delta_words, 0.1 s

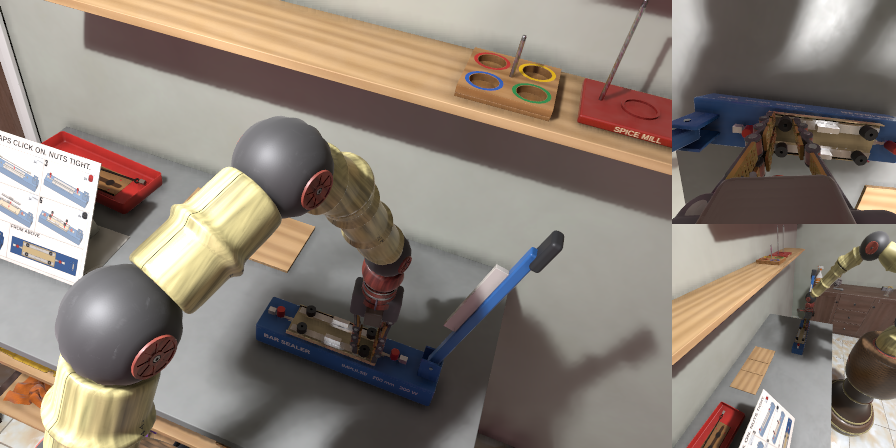R 153 984 700, 0 100 0, -98 0 20, 27. Base. Camera 1081, 6 68 73, 100 -9 0

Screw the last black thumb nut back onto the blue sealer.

R left 2 up 1 near 2 tipaway 0 open 1 B500500500
